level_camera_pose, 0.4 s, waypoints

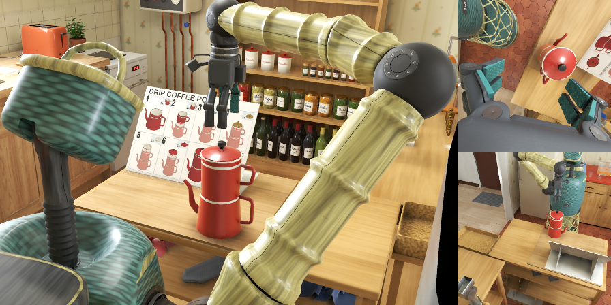R -3 374 1102, 0 100 1, 25 -1 97, 107. Base. Camera 731, 1 39 92, 100 -4 0
R499594525500600501525499597107 B500500500

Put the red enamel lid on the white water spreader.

R499592518500600500524500597112
